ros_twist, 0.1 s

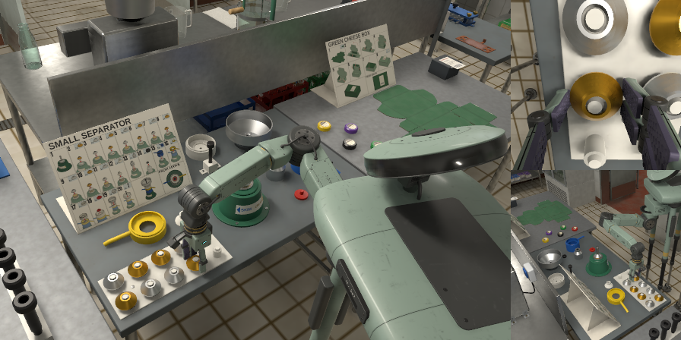R 444 389 33, 0 0 -100, 92 39 0, 56. Base. Camera -403 522 1130, 72 -25 -65, -26 -96 8

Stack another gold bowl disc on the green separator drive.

twist: {linear: {x: 0.000, y: 0.000, z: 0.140}, angular: {x: 0.00, y: 0.00, z: 0.00}}
gripper: {position: 0.054}
cmd_vel: {linear: {x: 0.000, y: 0.000}, angular: {z: 0.00}}
